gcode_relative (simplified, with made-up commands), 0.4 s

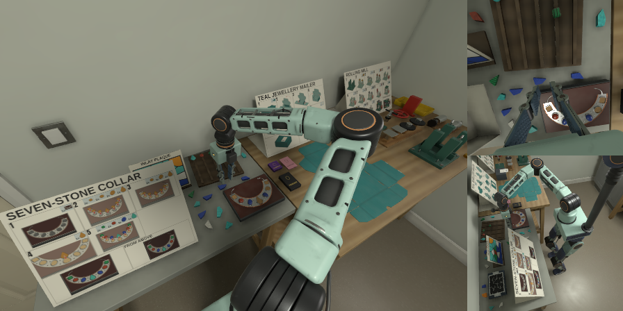R 482 -139 931, 3 0 -100, 8 -100 1, 27. Base. Head -29 43. Camera -7 95 1557, 64 -35 -68, -48 -88 0

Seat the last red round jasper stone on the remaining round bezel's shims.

G91 G1 X87.2 Y10.0 Z0.4 A0.3 B-2.1 C-4.5 S27.1
